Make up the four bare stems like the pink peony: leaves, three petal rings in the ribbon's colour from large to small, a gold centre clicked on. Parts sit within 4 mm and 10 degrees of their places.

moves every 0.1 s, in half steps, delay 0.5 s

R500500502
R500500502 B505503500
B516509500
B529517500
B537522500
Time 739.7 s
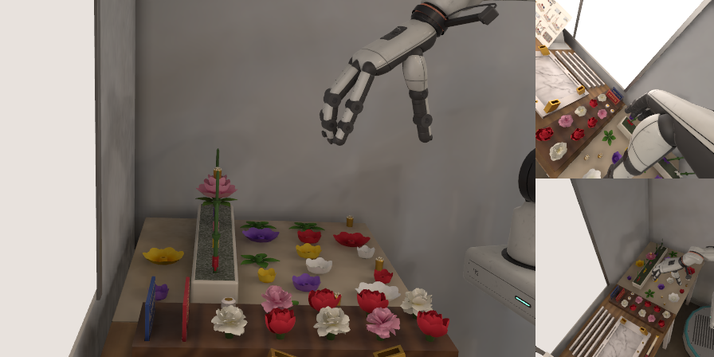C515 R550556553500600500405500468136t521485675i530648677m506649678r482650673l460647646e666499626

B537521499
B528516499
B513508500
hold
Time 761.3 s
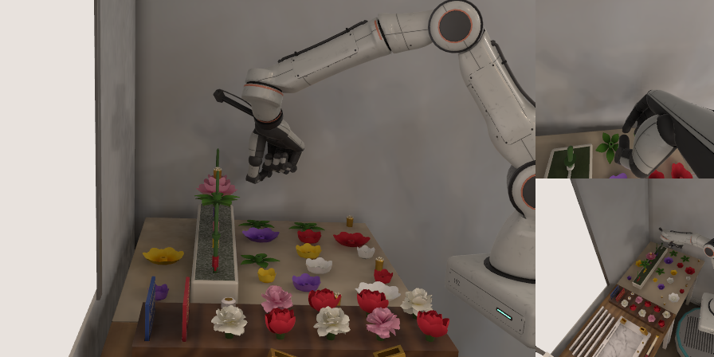C515 R499610678482598509545500589000t524551654i526578656m509562597r486558586l470557578e593511614

R488494495t500500499i500497499m500500499r500500499l501500499
Rt500501499i500496499m500500496r500500496l501501497
R504498500500500500500r500500497l501500497
R506490498t500500499i500500499r500500498
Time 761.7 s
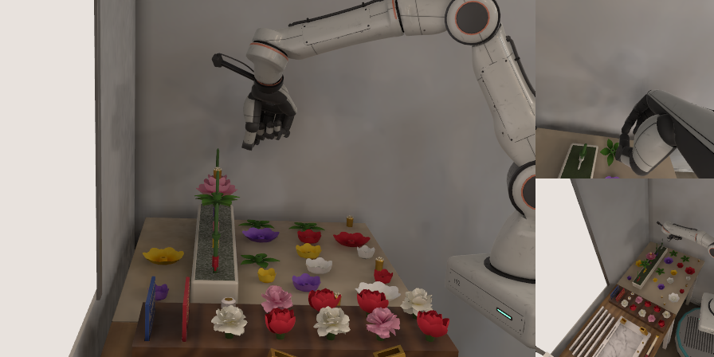C515 R492591676481598505524500597000t524555654i526576657m509561605r486557594l470555585e599507612

R510480498t500493500i499508499m500500501r500500501l500500501
R526480497t500487502i498515499m500500503r500500503l500500502
R546490494t500488501i498515501l500500502
R558508491500508502500i499509501m499500502
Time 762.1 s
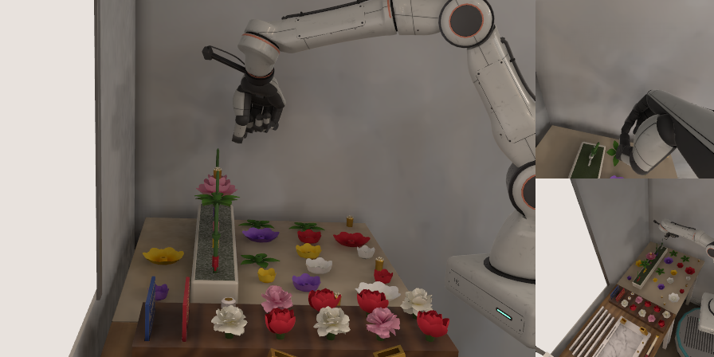C515 R486588674481598504519500598000t524556654i527574657m509562603r486557592l470556584e596509612

R564530489500516504500t500497499m500500501l500500501
R552558492502524506500
R534580496502528506500
R514598505502532506500
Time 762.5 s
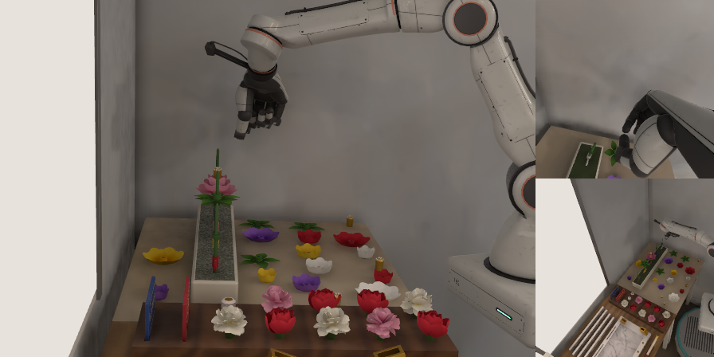C515 R489585673482598504519500598001t524550655i526582656m509562603r486557592l470556583e599507612

R501602514504534508500
R493604522504532508500
R489602529504528506500
R491594530502518504500
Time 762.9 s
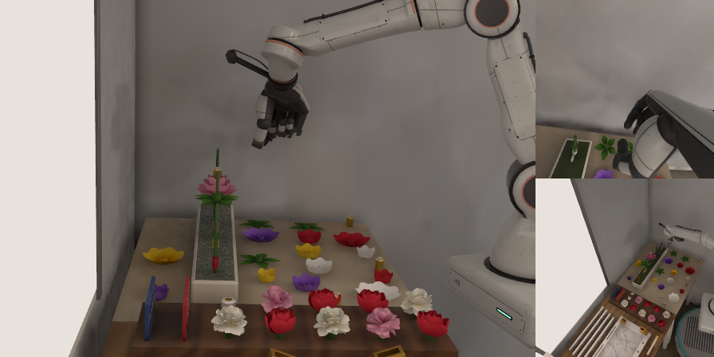C515 R502594672478597508532500595013t524542655i525591657m509562605r486557594l469555585e605504610

R493580526
R499558518
R500536508
R502514502
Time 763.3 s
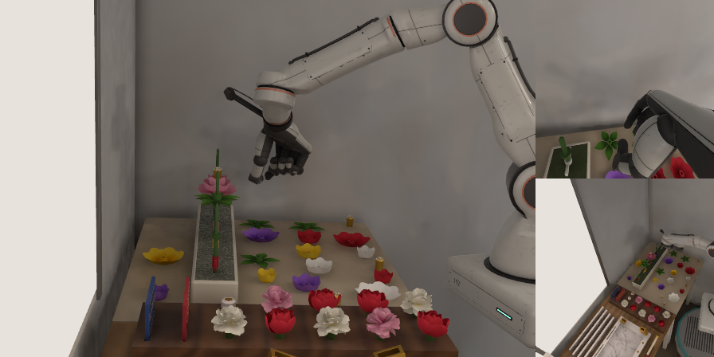C515 R501614675475596515551500586013t524542655i525591657m509562605r486557594l469555585e595509612

R502502500500500500500
R502498498
R502498498
hold
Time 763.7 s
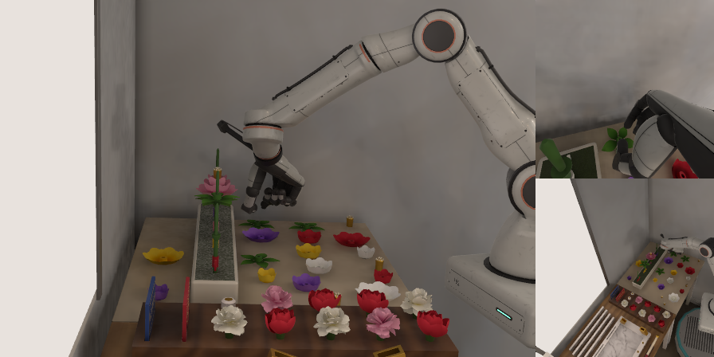C515 R500632681475595518558500581013t524542655i525591657m509562605r486557594l469555585e585517616

R502506500
R502518498
R502524498
R502520500
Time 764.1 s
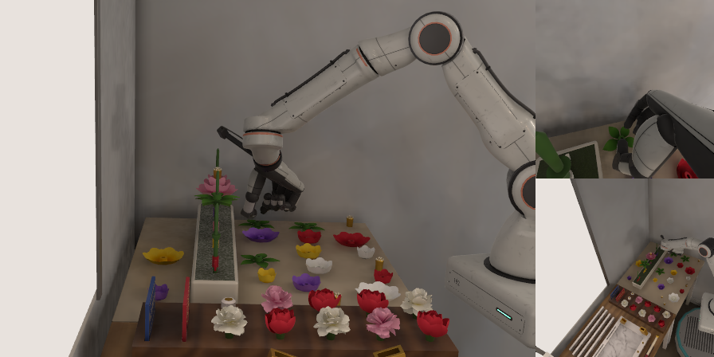C515 R500635681475595518558500581013t524542655i525591657m509562605r486557594l469555585e584518617

R502514500
R502510500
R502504498
hold
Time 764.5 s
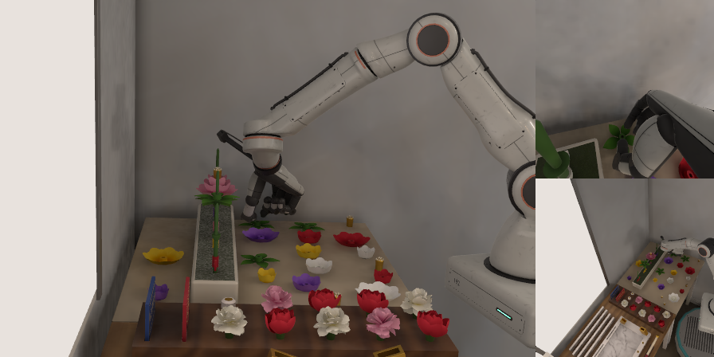C515 R500638681475595518558500581013t524542655i525591657m509562605r486557594l469555585e582519617

Rt500506500i500496500
Rt500507500i500495500
Ri500495500
Ri500495500
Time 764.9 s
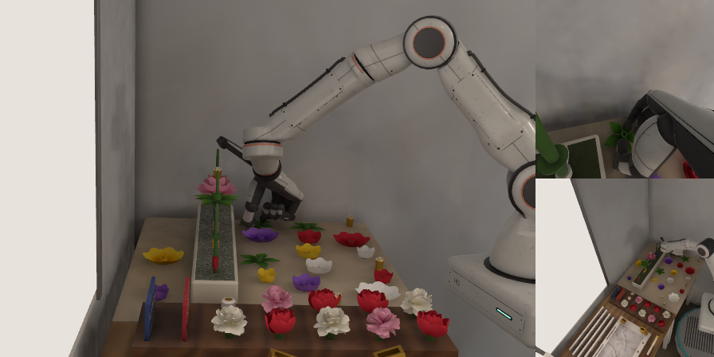C515 R500640681475595518558500581013t524542654i525591657m509562605r486557594l469555585e581520617

Ri501495500
Rt500501500i501495500
Rt500502500i500500501
R502500500t500499500i499500500
Rt500500499i500498499m500500498r500500498l501500498
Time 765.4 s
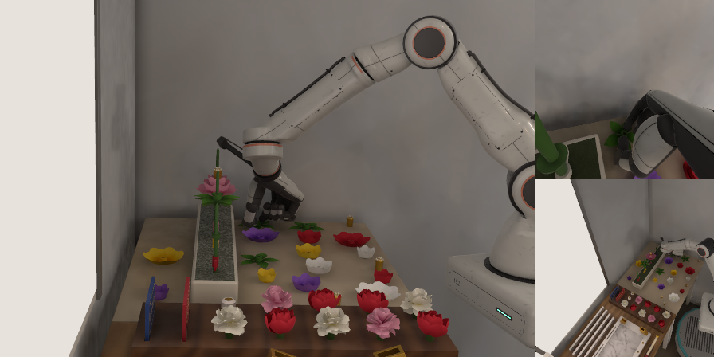C515 R500640681475595518558500581003t525549654i525586656m509562605r486557594l469555585e581520617

Rm500500496r500500496l501500496
Rt500501500m500500495r500500496
Rt500502500m500500496r500500496l500501497
R502496500m500500496r500501497l500501498
